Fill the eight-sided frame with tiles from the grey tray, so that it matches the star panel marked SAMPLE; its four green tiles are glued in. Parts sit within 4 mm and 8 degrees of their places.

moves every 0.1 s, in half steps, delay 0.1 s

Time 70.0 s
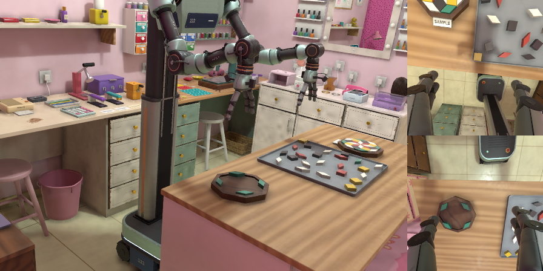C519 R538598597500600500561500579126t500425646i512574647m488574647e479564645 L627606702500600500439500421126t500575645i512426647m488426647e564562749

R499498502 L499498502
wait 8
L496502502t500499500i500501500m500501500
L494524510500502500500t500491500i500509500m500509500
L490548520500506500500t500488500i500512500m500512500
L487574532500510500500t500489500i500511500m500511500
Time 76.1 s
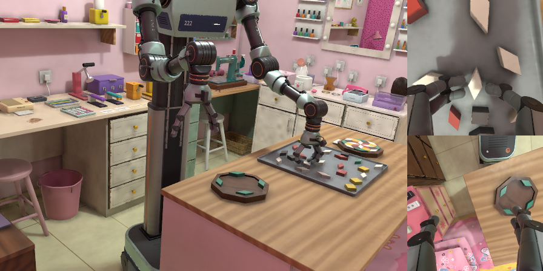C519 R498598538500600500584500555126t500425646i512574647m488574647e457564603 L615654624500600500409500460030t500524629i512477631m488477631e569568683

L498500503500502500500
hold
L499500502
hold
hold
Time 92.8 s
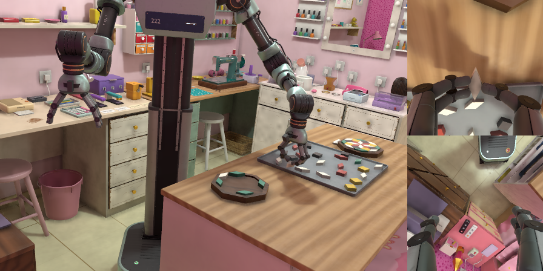C519 R405598537500600500600500505126t500425646i512574647m488574647e403564613 L590643591500600500432500573016t500518630i512485631m488485631e579561669

L425496416500492500500
L425496416498492499500
L425498416498492499500
L427498417500492500500
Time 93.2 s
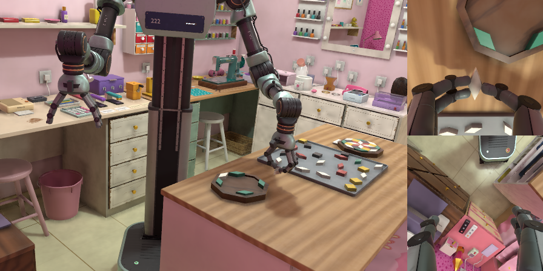C519 R405598537500600500600500505126t500425646i512574647m488574647e403564613 L574642572500600500428500569016t500518630i512485631m488486631e563570652

L425496413500492500500
L430498419498492499500
L441510435498494499500
L460522459
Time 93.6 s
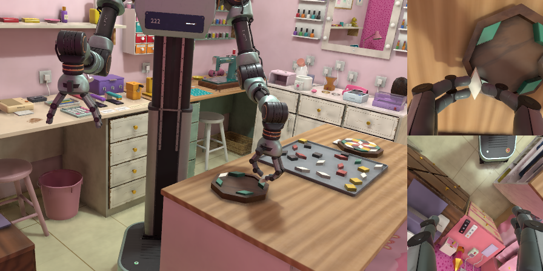C519 R405598537500600500600500505126t500425646i512574647m488574647e403564613 L559643554500600500424500565016t500518630i512485631m488486631e548570634

L478516479
hold
hold
L502498504
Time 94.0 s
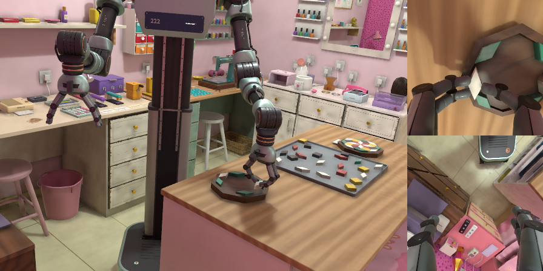C519 R405598537500600500600500505126t500425646i512574647m488574647e403564613 L555646550500600500423500564016t500518630i512485631m488485631e544568627

L502500501
L500506500
L500512500500502500500
L501520503
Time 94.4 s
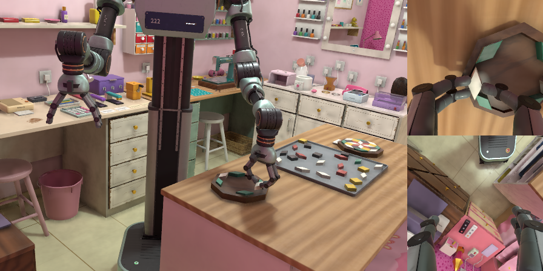C519 R405598537500600500600500505126t500425646i512574647m488574647e403564613 L556647550500600500424500564016t500518630i512485631m488485631e544568627

L501524503
L502516501
L503506499
hold
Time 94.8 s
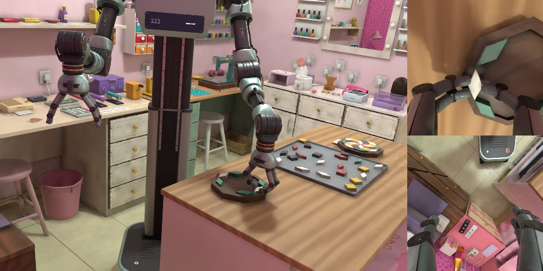C519 R405598537500600500600500505126t500425646i512574647m488574647e403564613 L556651549500600500424500565016t500518630i512485631m488486631e543567624

hold
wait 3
L502500504
hold
hold
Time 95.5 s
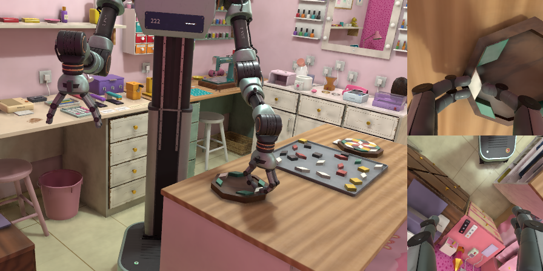C519 R405598537500600500600500505126t500425646i512574647m488574647e403564613 L556651549500600500424500565016t500518630i512485631m488486631e543566624

L503500502t500496497i500504498m500504498
L503502502t500501500i500501500m500501500
Lt500502500i500498500m500498500
L502496504t500503500i500496500m500496500
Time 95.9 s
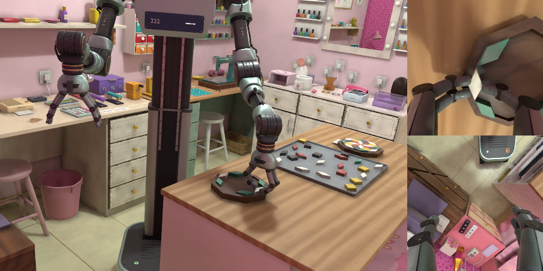C519 R405598537500600500600500505126t500425646i512574647m488574647e403564613 L556652549500600500424500565016t500519630i512486631m488486631e544566624

L504472505t500504500i500495500m500495500
L507450511t500505500i500492500m500492500
L530452535500502500500t500503500i500494500
L555468563500506500500t500501500
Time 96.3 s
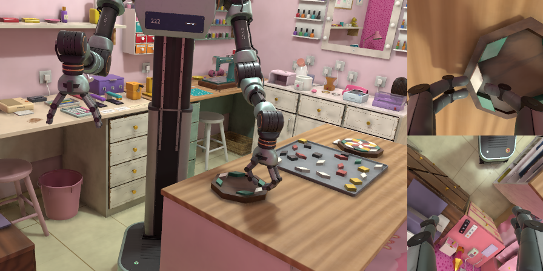C519 R405598537500600500600500505126t500425646i512574647m488574647e403564613 L557647550500600500424500565025t500523630i512481631m488481631e545568627

L572486578502506501500
L577494581502506501500
L579498582500506500500
L575500580500508500500m500500499
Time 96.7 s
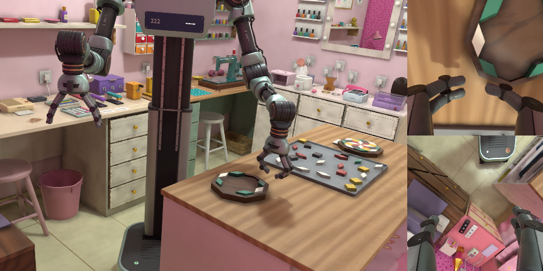C519 R405598537500600500600500505126t500425646i512574647m488574647e403564613 L571643565500600500427500568030t500524630i512477631m488477631e556570642

L575500580500508500500
L574498581500506500500
L574498581500506500500
L574498581500506500500
